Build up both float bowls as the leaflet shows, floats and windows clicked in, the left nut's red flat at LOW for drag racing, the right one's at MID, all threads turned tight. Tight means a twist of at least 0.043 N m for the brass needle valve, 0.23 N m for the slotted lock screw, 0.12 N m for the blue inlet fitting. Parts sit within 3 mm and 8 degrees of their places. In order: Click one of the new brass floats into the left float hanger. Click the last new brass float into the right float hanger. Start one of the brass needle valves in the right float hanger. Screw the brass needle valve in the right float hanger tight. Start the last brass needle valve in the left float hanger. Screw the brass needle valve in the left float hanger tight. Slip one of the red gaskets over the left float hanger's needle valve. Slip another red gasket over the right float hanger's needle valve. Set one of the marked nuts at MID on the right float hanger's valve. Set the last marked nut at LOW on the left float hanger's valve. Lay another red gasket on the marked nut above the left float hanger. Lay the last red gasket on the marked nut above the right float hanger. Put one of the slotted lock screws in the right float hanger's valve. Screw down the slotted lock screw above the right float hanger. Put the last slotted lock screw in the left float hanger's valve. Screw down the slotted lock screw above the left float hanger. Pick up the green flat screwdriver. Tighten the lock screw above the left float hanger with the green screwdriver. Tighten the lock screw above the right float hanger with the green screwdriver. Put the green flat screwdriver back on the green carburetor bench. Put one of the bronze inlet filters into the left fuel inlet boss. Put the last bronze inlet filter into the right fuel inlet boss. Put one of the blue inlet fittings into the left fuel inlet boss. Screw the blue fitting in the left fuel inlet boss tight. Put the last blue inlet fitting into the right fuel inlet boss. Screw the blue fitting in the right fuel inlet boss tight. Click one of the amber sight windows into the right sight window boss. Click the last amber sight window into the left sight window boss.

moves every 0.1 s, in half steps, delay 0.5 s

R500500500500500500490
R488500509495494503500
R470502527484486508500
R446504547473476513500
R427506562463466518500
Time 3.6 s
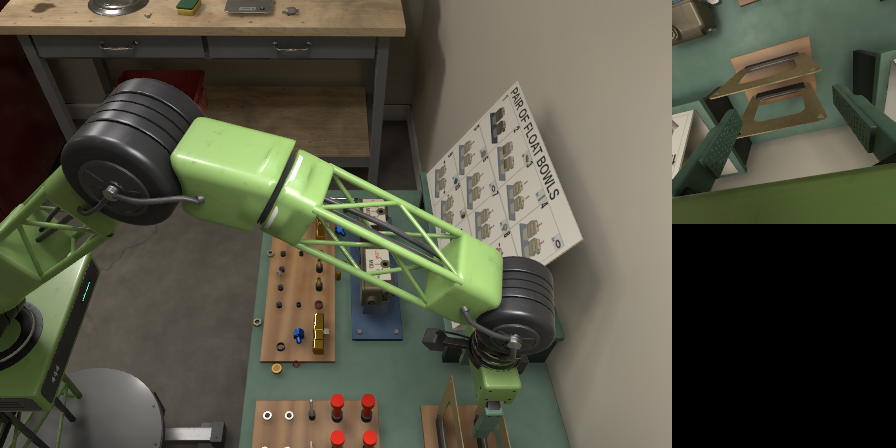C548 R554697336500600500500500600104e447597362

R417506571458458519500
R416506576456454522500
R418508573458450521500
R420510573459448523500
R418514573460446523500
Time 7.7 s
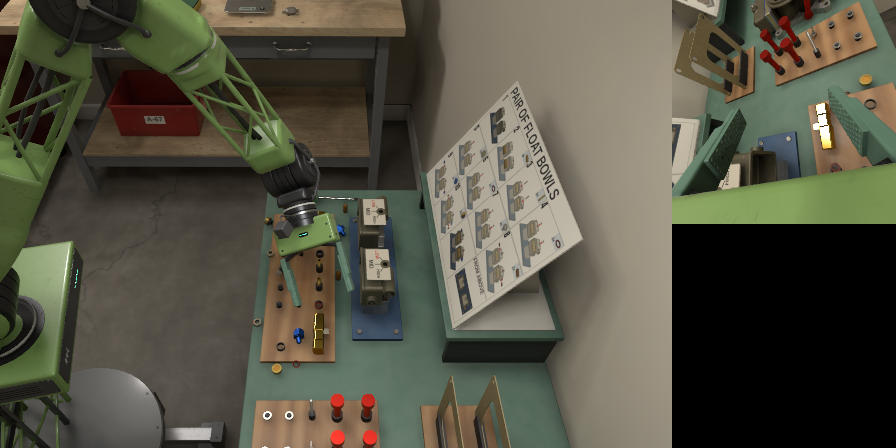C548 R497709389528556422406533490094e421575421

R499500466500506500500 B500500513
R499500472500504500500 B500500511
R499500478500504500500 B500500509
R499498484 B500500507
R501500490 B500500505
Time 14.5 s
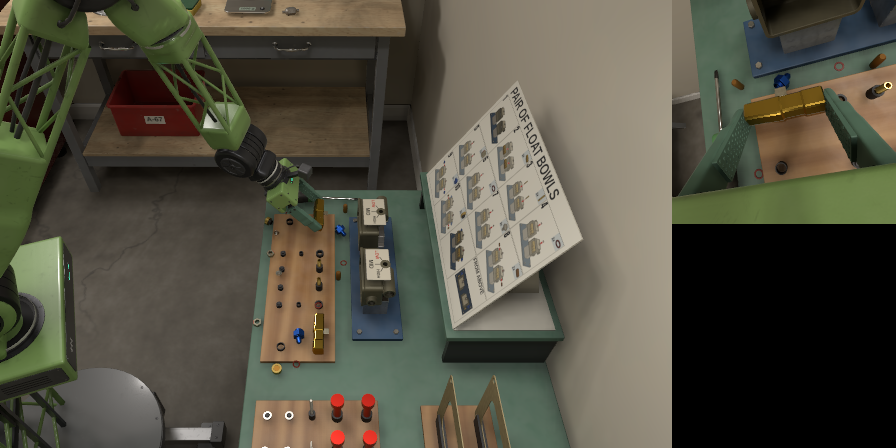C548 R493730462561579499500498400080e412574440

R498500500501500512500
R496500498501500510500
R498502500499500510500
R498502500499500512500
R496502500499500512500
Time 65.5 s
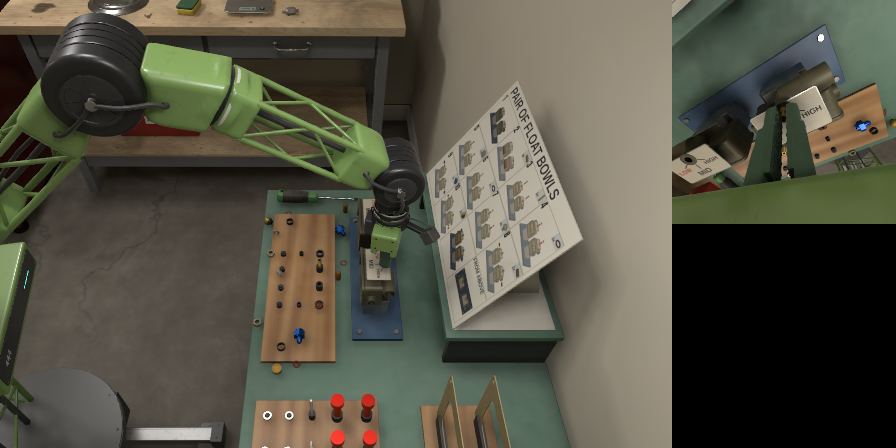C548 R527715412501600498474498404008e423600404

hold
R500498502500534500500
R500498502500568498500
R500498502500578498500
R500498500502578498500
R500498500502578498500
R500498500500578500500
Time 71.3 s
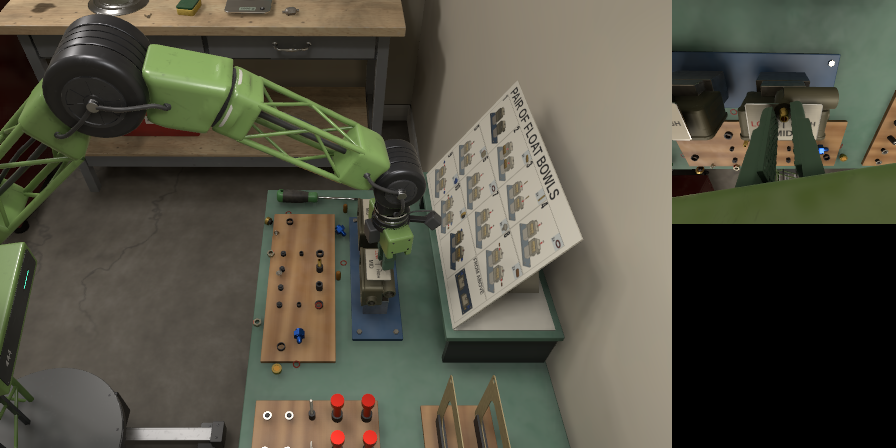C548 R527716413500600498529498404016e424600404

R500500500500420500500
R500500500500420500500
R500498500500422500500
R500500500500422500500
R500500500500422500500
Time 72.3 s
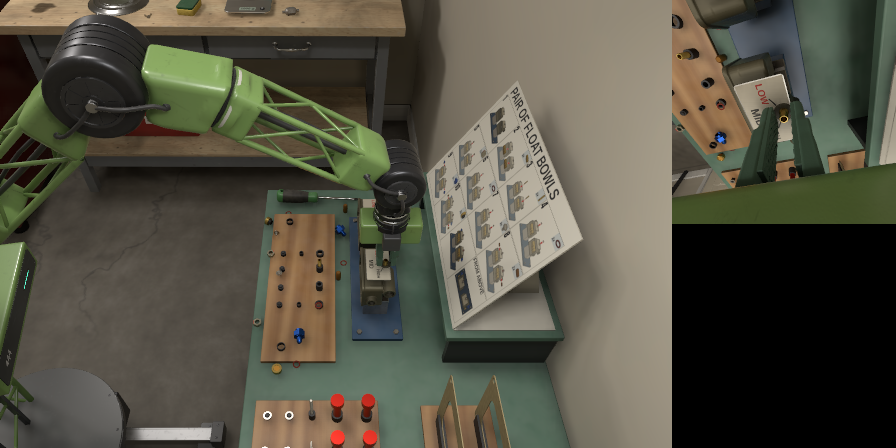C548 R527715413500600500600500508016e424600404

R500500500500420500500
R500500500500422500500
R500500500500422500500
R500500500500422500500
R500500500500422500500
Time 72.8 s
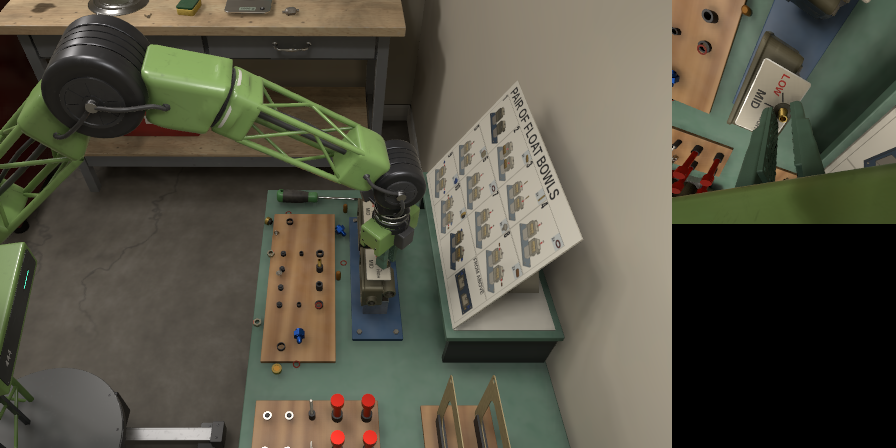C548 R527715413500600500566500575016e424600404

R500500500500420500500
R500500500500420500500
R500500498500422500500
R500500498500422500500
R500500500500420500500
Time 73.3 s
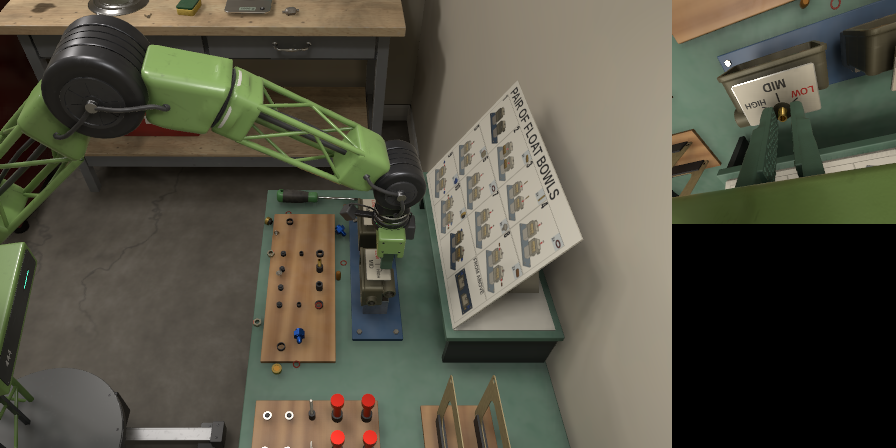C548 R527715413500600500495500600016e424600404

R500500502500420500500
R500500500500422500500
R500500500500422498500
R500500500500420498500
R500498500500420500500
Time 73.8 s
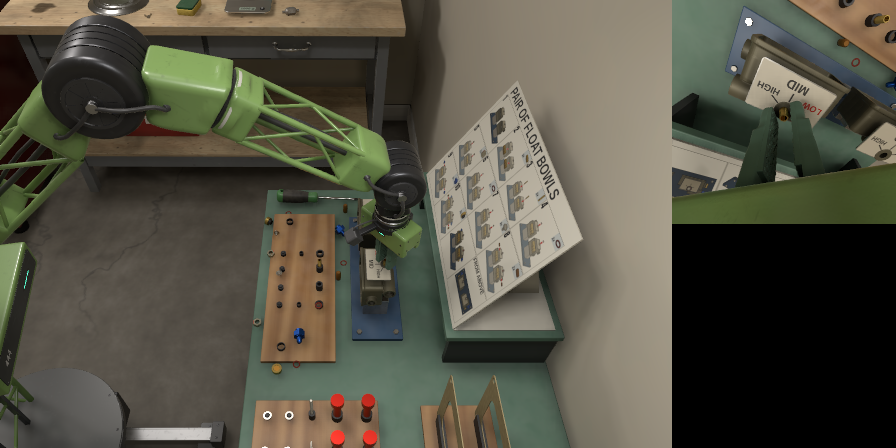C548 R527715413500600501427500569016e424600404

R500500500500422500500
R500500500500422500500
R500500500500422500500
R500500500500420500500
R500500500500420500500
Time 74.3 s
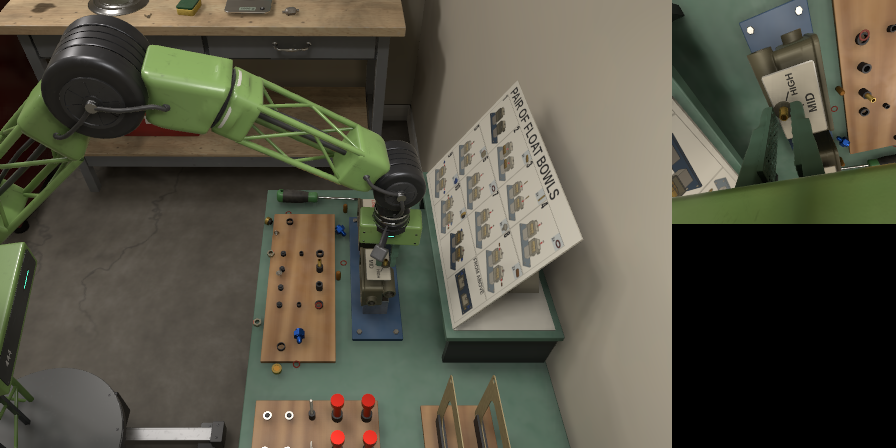C548 R527715413500600500400500498016e424600404

R500500500500422500500
R500500500500422500500
R500500500500422498500
R500500500500446498500
R500500500500478500500
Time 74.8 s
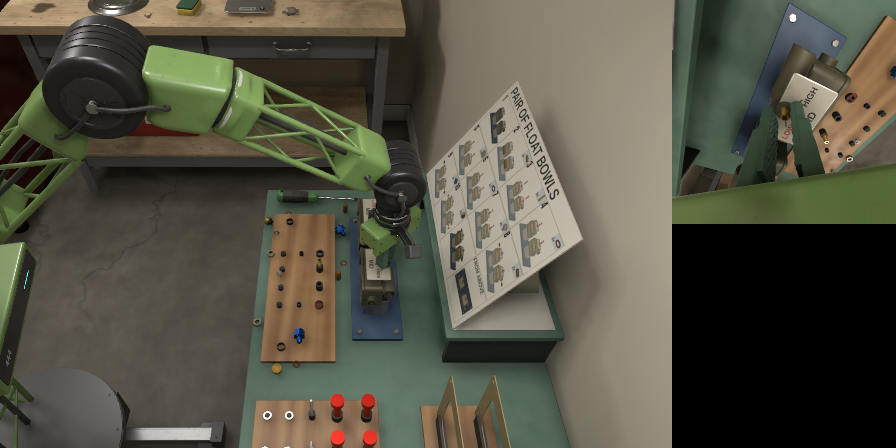C548 R527715413500600500429500429016e424600404

hold
R500500500500500500484
hold
hold
hold
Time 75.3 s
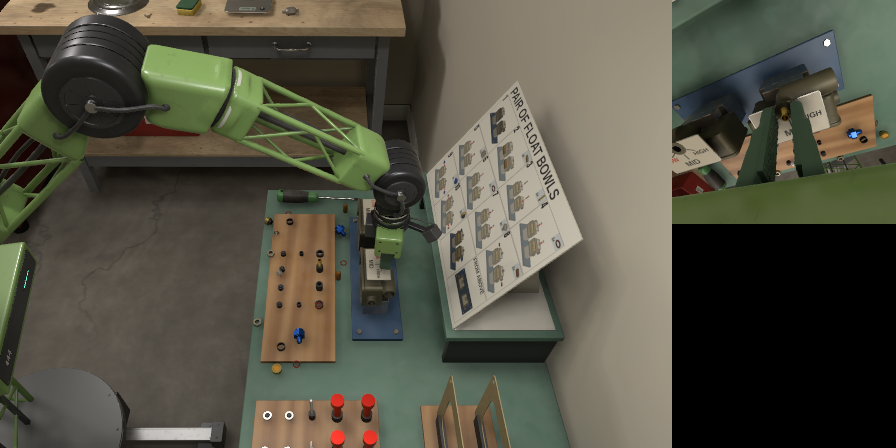C548 R527715413500600500490500401016e424600404

R500500502500502500500
R500498502500524500500
R500498502500556500500
R500498502500574500500
R500498502500578500500
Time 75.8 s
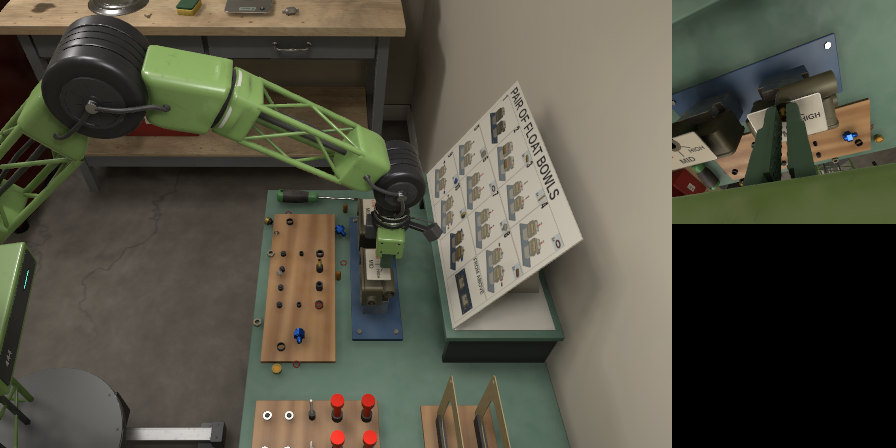C548 R527715413500600500492500400008e424600404

R500498502500580500500
R500498502500580500500
R500498502502580500500
R500498502502580500500
R500498502500578500500
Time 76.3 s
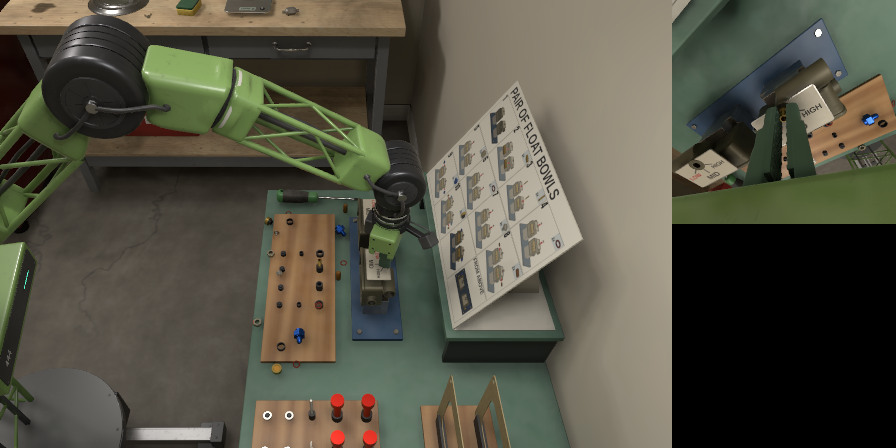C548 R527715413500600500458500409008e424600404

R500498502500578500500
R500498502500580500500
R500498502500580500500
R500498502502578500500
R500498502502578500500
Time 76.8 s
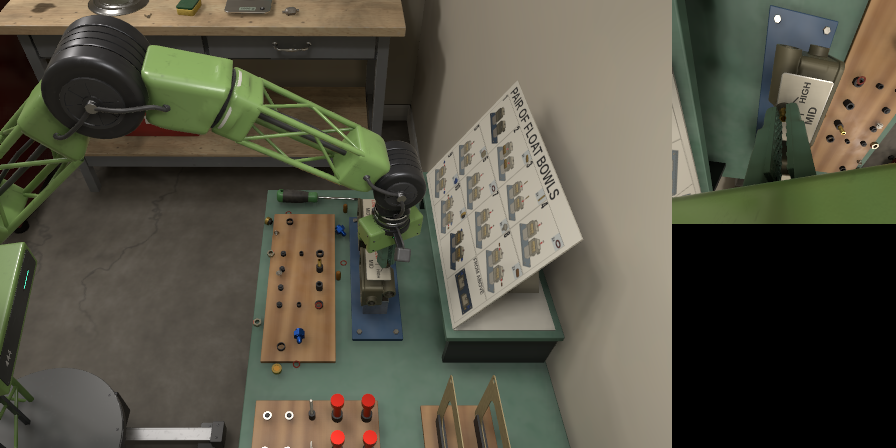C548 R527716413500600500407500463008e424600404

R500498502500578500500
R500498502500578500500
R500498502500578500500
R500498502500578500500
R500498502502578500500
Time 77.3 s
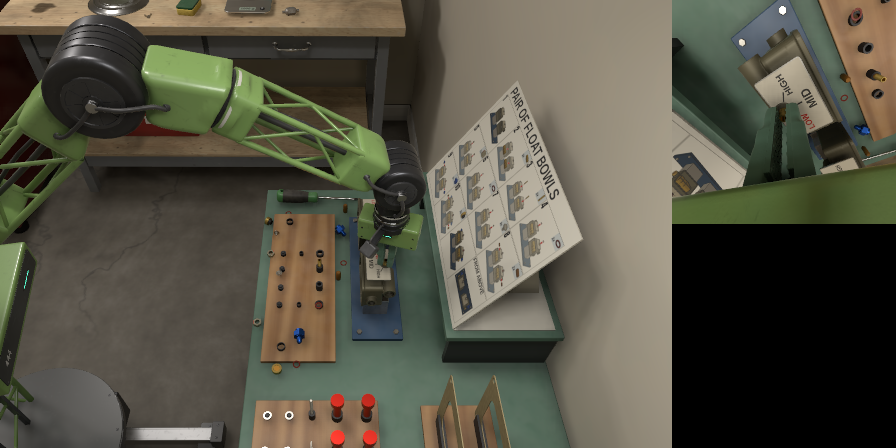C548 R527716413500600500407500537008e424600404

R500498502502578500500
R500498502500578500500
R500498502500578500500
R500498502500578500500
R500498502500578500500
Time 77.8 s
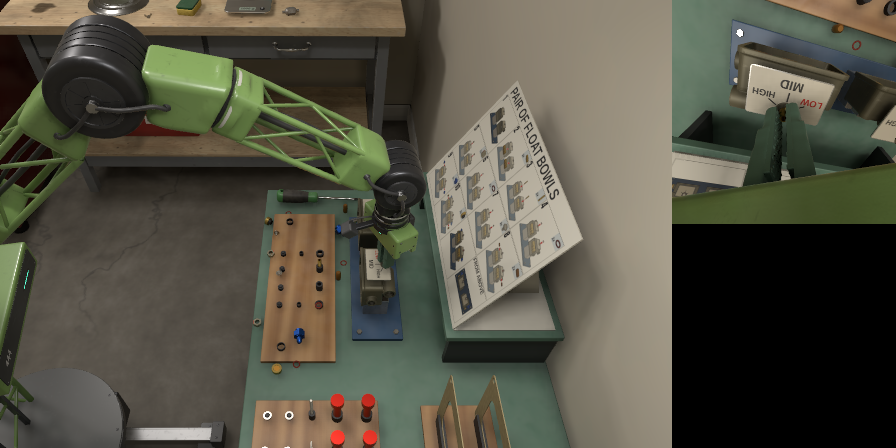C548 R527716413500600500458500591008e424600404

R500498502500578500500
R500498502500578500500
R500498502500578500500
R500498502500578500500
R500498502500578500500
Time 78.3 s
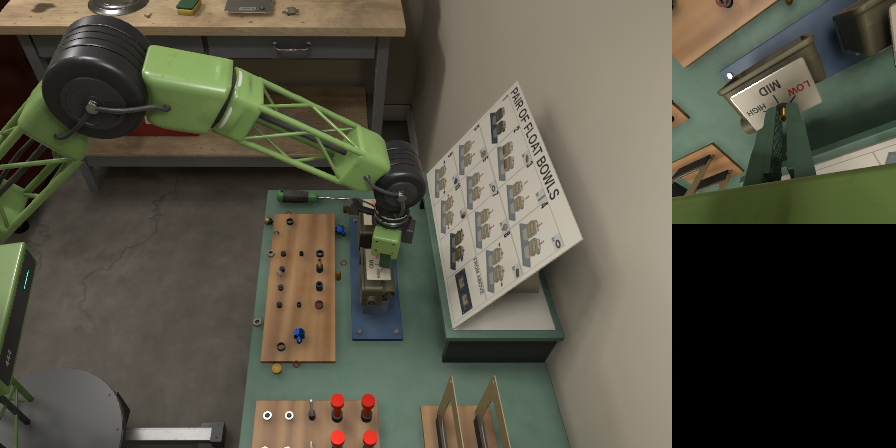C548 R527716413500600500532500595008e424600404

R500498502500578500500
R500498502500578500500
R500498502500578500500
R500498502500578500500
R500498502500574498500
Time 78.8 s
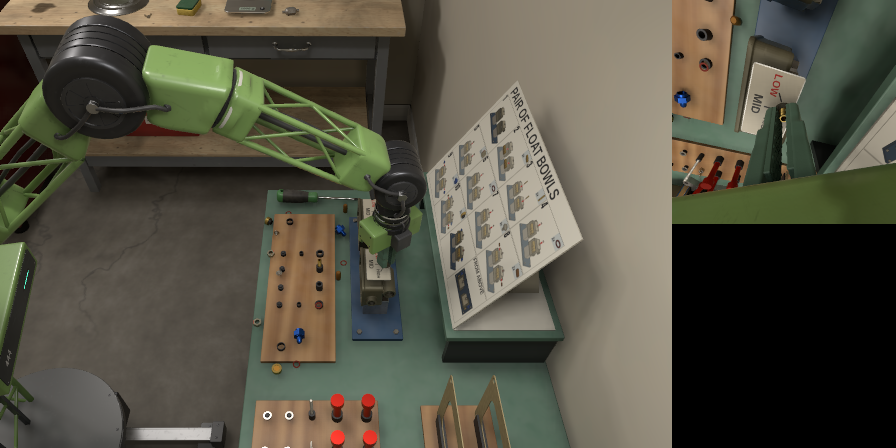C548 R527716413500600500588500547008e424600404

R500498502500546498500
R500498502502516500500
hold
R500498502500500500500
hold
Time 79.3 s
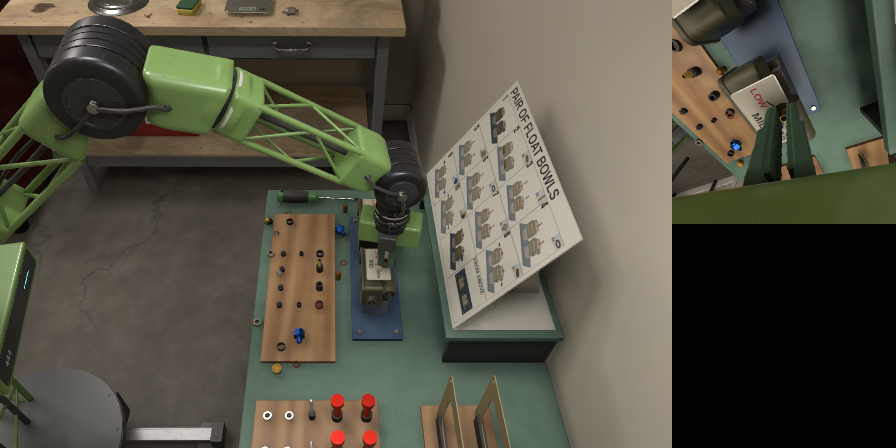C548 R527716413500600500596500473008e424600404

hold
R500498502500532500500
R500498502500566500500
R500498502500576500500
R500498502500578500500
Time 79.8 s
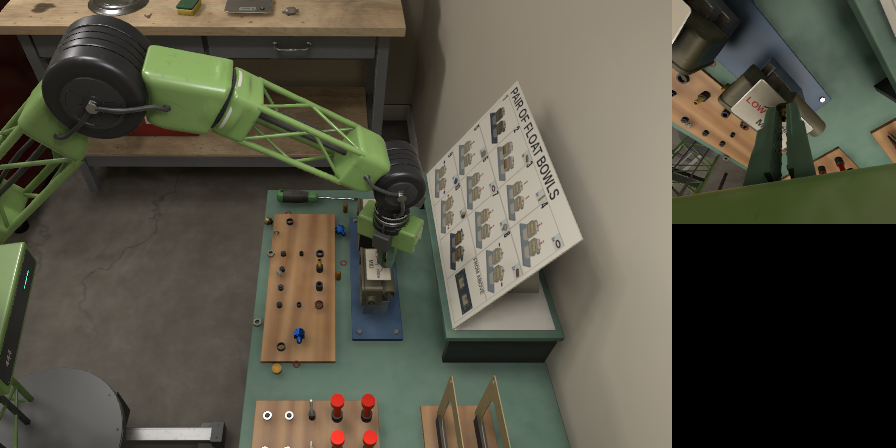C548 R527716413500600500588500453008e424600404

R500498502500576500500
R500498502500550500500
R500498502500520500500
hold
hold
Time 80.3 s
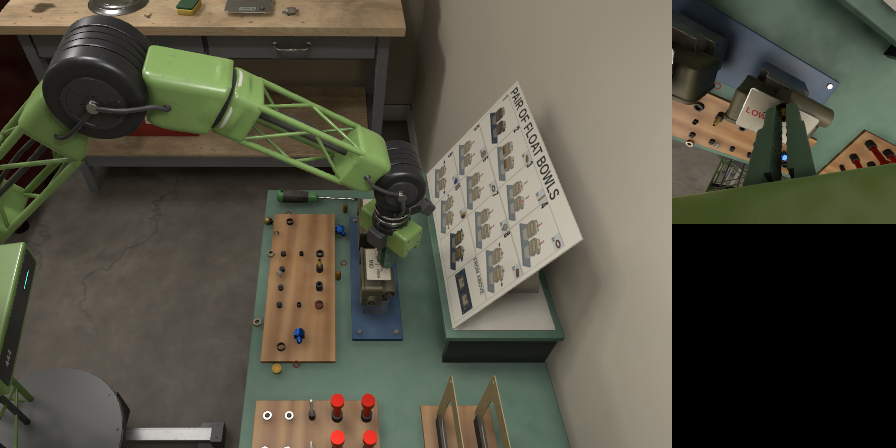C548 R527716413500600500563500422008e424600404

R500500500500500500500
hold
hold
hold
R500500500500500500510
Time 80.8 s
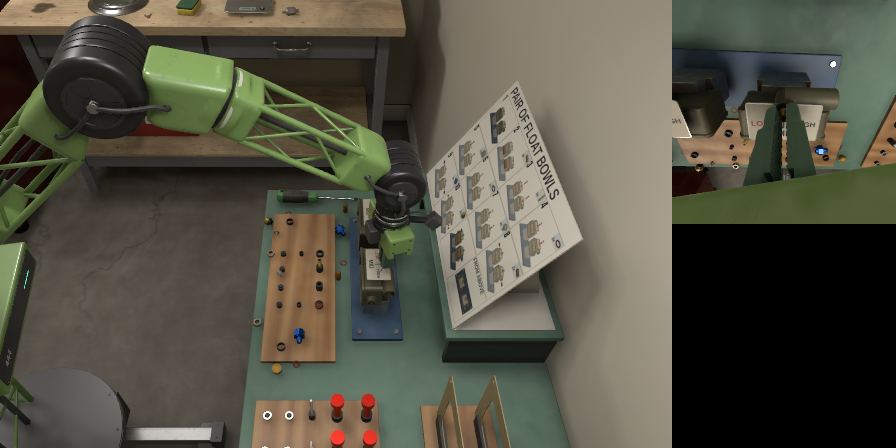C548 R527716413500600500529500404008e424600404

R500500500500500500508
hold
hold
hold
R500500500500480500500
R500500502500452500500
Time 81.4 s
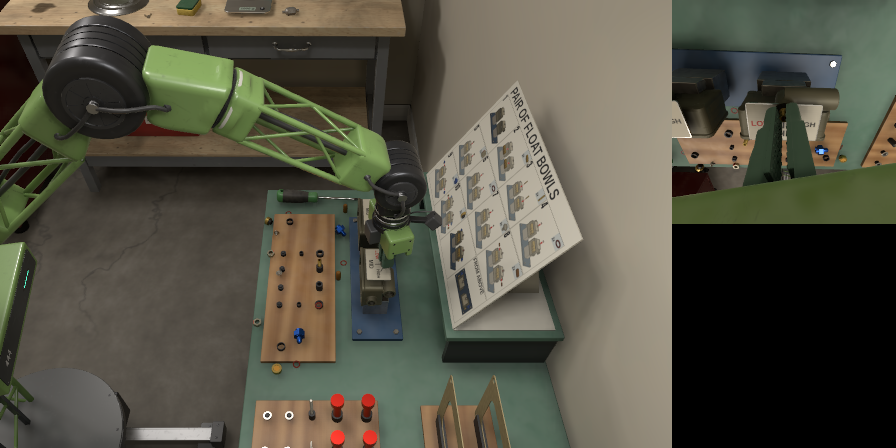C548 R527716413500600500529500404011e424600404

R500500502500436500500
R500500500500430500500
R500500500502426500500
R500498500502424500500
R500498500500422500500
R500500500500422500500
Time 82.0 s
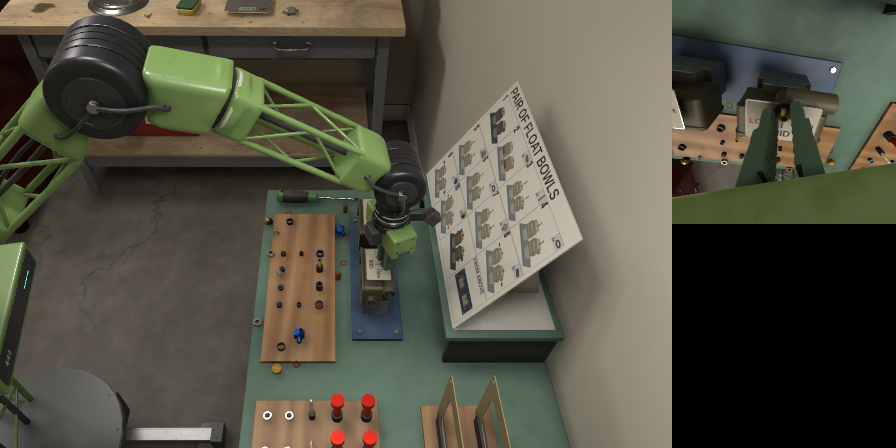C548 R527716413500600500545500411016e424600404

R500502500500422500500
R500500500500422500500
R500500500500422500500
R500500500500424500500
R500500500500424500500
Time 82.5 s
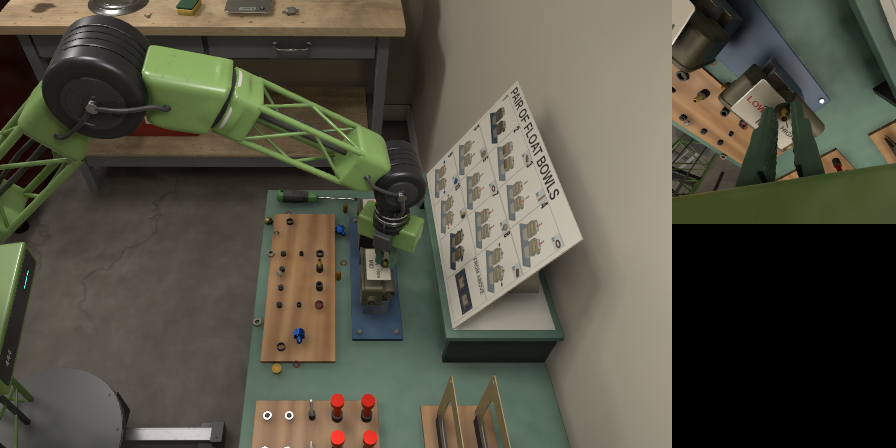C548 R527715413500600500593500463016e424600404

R500500500500422500500
R500500500500422500500
R500500500500422500500
R500500500500422500500
R500500500500422500500
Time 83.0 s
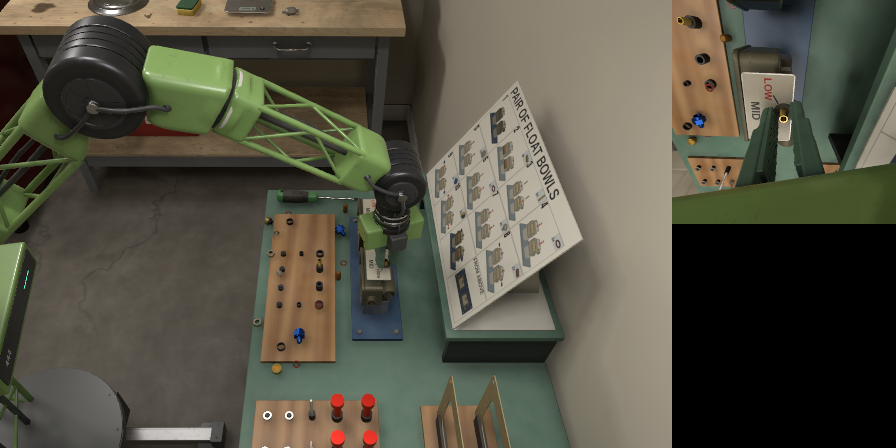C548 R527716413500600500593500537016e424600404

R500500500500422500500
R500500500500424500500
R500500500500424500500
R500500500500422500500
R500500500500422500500
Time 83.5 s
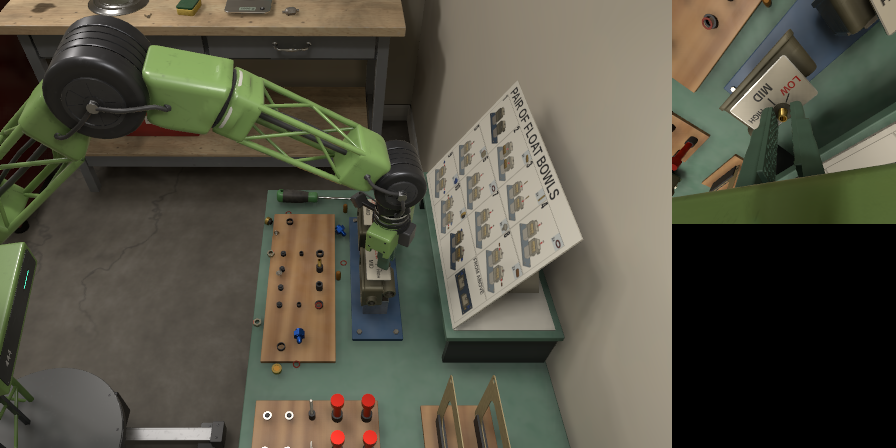C548 R527716413500600500549500587016e424600404

R500500500500422500500
R500500500500422500500
R500500500500424500500
R500500500500424500500
R500500500500422500500
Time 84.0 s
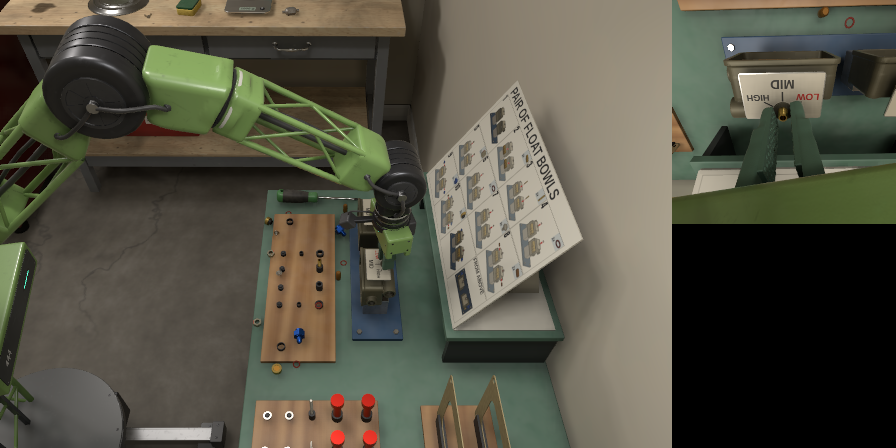C548 R527716413500600500469500595016e424600404

R500500500500422500500
R500500500500422500500
R500500500500422500500
R500500500500422500500
R500500500500422500500
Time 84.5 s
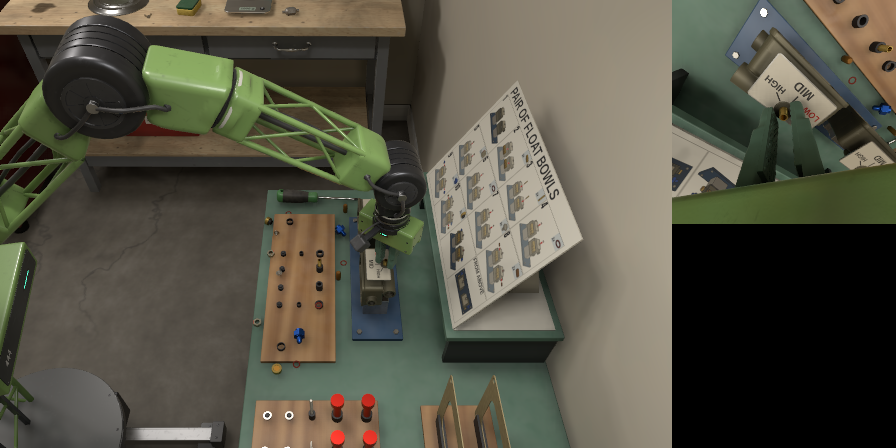C548 R527716413500600500416500555016e424600404

R500500500500424500500
R500500500500424500500
R500500500500422500500
R500500500500422500500
R500500500500422500500
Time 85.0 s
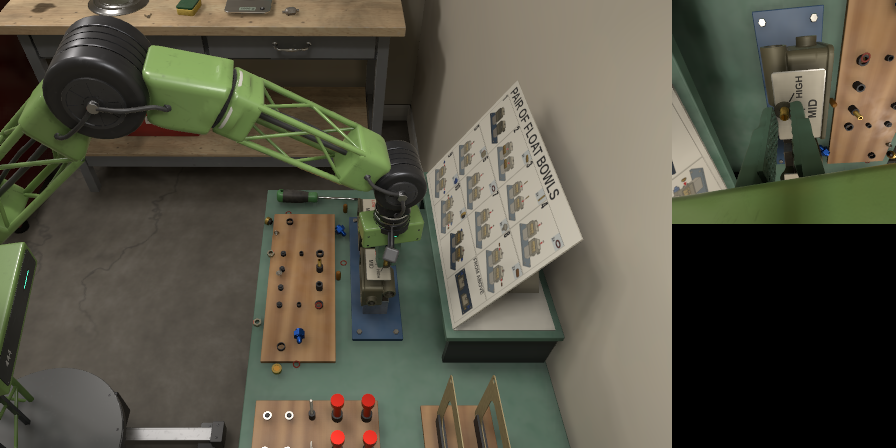C548 R527716413500600500403500475016e424600404

R500500500500422500500
R500500500500432500500
R500500500500464500500
R500500500500490500500
hold
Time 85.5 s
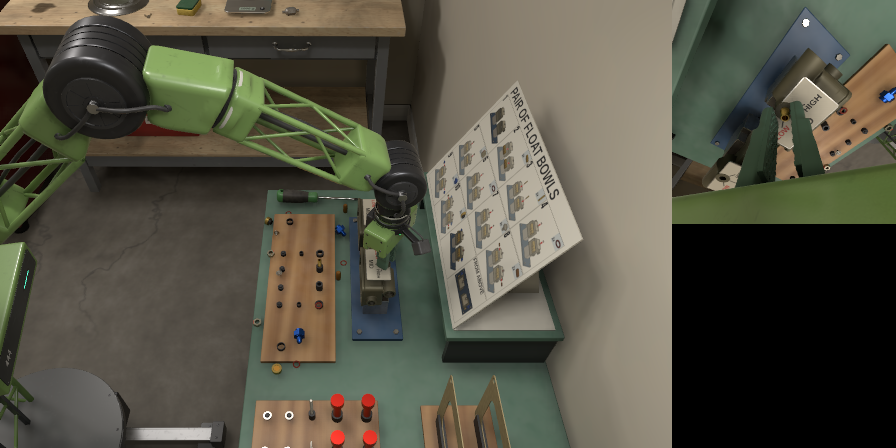C548 R527716413500600500447500415016e424600404

R500500500500500500484
hold
hold
hold
R500498502502510500500
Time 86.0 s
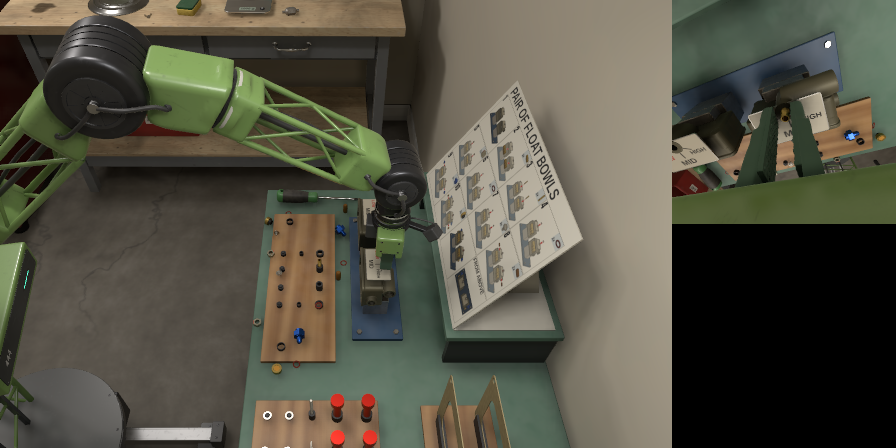C548 R527716413500600500491500400016e424601404

R500498502502542500500
R500498502500568500500
R500498502500576500500
R500498502500578500500
R500498502500580500500
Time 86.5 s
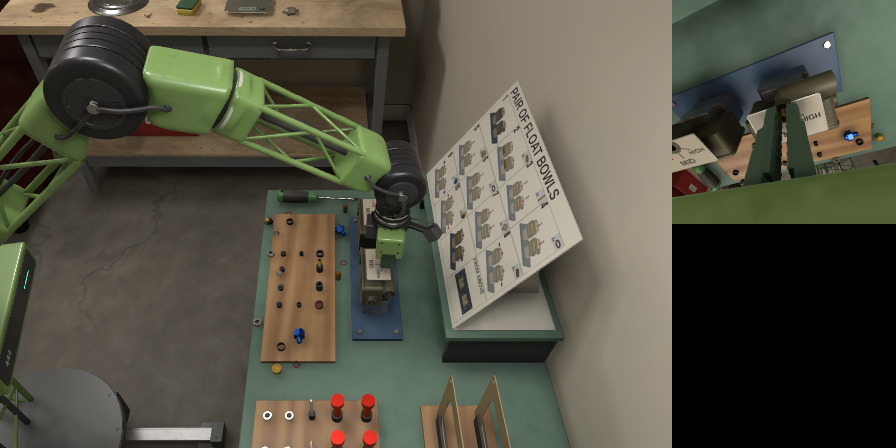C548 R527716413500600500491500400008e424601404

R500498502500580500500
R500498502500578500500
R500498502500578500500
R500498502500580500500
R500498502500580500500
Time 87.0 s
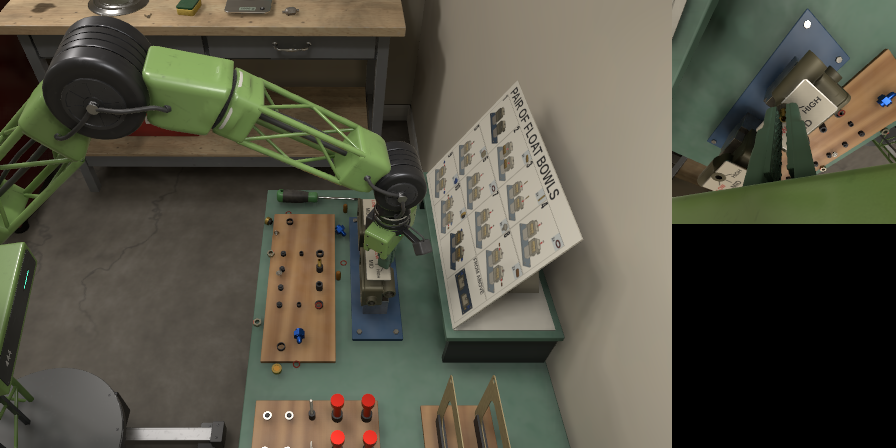C548 R527716413500600500437500422008e424600404

R500498502500578500500
R500498502500578500500
R500498502500580500500
R500498502500580500500
R500498502500578500500
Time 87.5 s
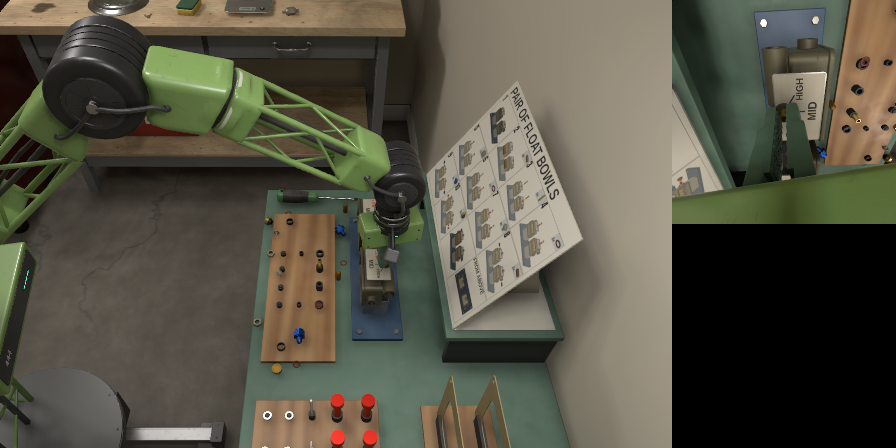C548 R527716413500600500401500487008e424600404

R500498502502578500500
R500498502502578500500
R500498502500578500500
R500498502500578500500
R500498502500580500500
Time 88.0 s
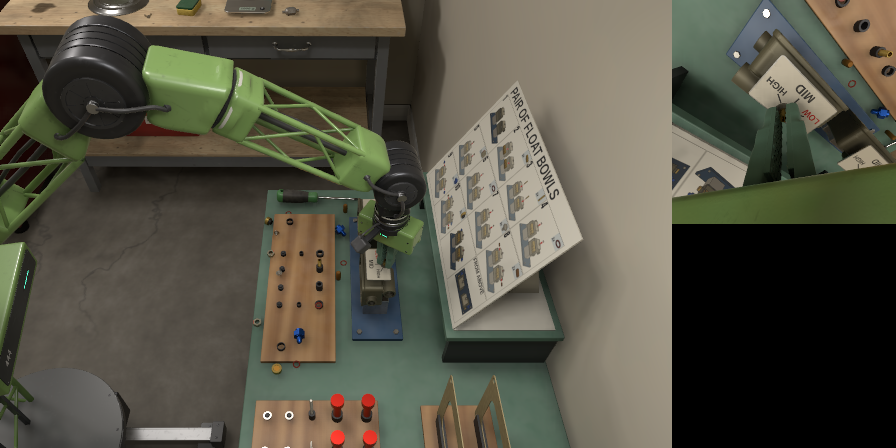C548 R527716413500600500419500558008e424600404

R500498502500580500500
R500498502500578500500
R500498502500578500500
R500498502500578500500
R500498502500578500500
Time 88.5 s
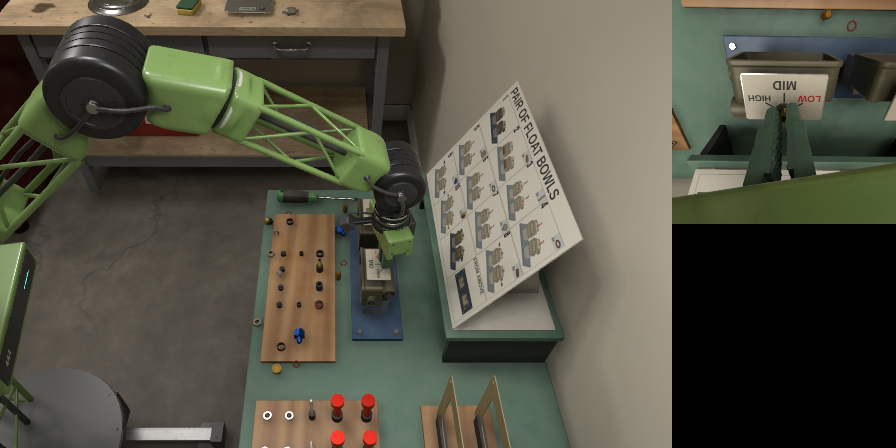C548 R527716413500600500481500598008e424600404

R500498502500578500500
R500498502500578500500
R500498502500578500500
R500498502500578500500
R500498502500578500500
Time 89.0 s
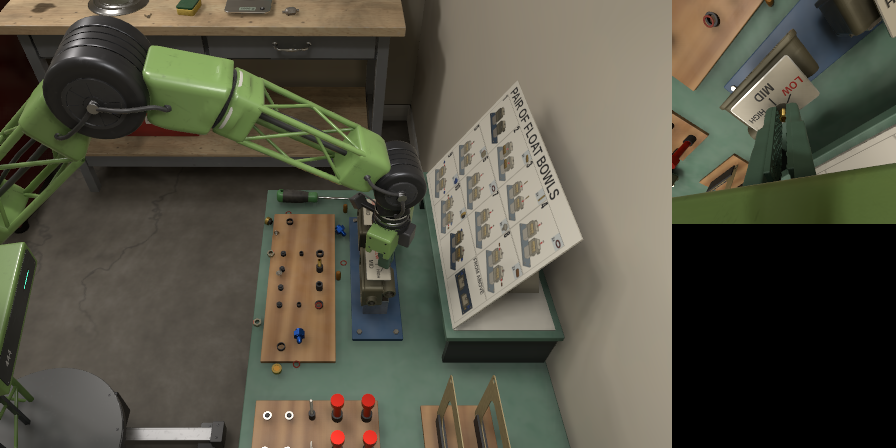C548 R527716413500600500554500584008e424600404

R500498502500578500500
R500498502500578498500
R500496502500578498500
R500496502500562500500
R500496502502530500500
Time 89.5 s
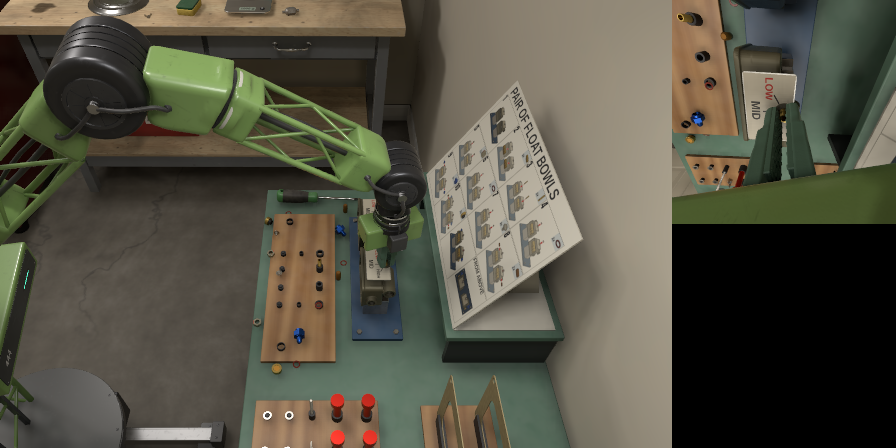C548 R527716413500600500597500524008e424601404

R500496502502508500500
hold
hold
R500496502500532500500
R500496502500566500500
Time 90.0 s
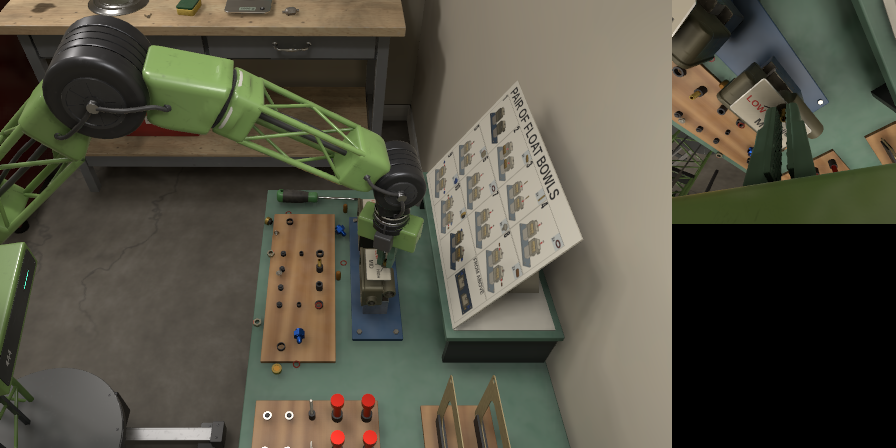C548 R527716413500600500590500456008e424600404

R500496502500578500500
R500496502500578500500
R500496502500576500500
R500496502500552500500
hold
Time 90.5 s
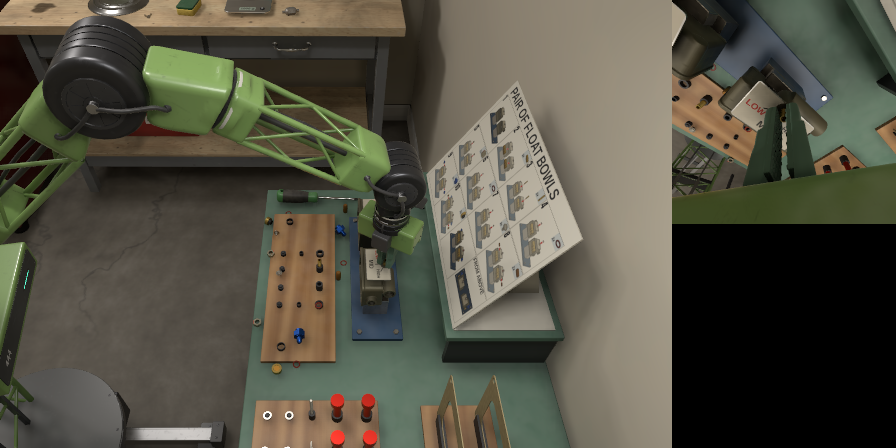C548 R527716413500600500582500443008e424600404

hold
R500500500500500500500
hold
hold
hold
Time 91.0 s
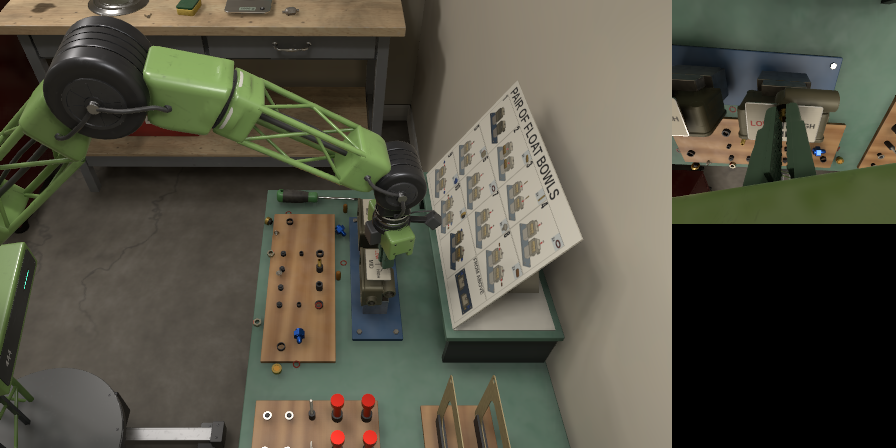C548 R527716413500600500530500405008e424601404

R500500500500500500510
R500500500500500500508
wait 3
R500500500500478500500
R500498502500446500500
R500498502500428500500
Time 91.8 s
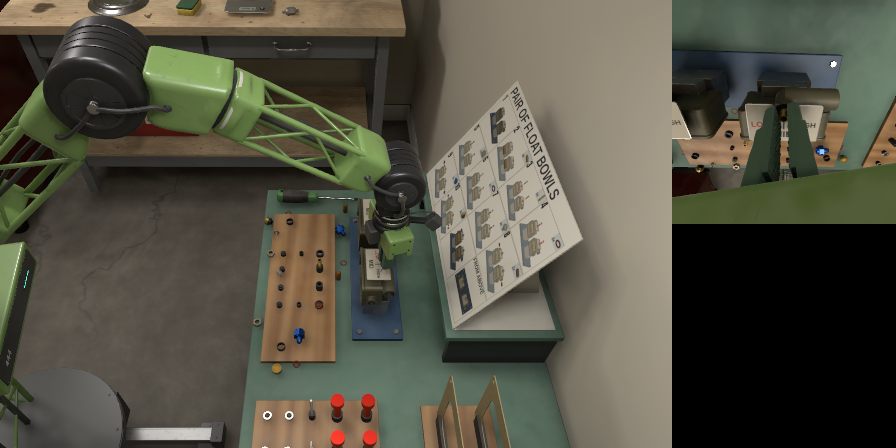C548 R527716413500600500528500404015e424601404

R500500500500424500500
R500500500500422500500
R500500500502422500500
R500500500502422500500
R500500500500422500500
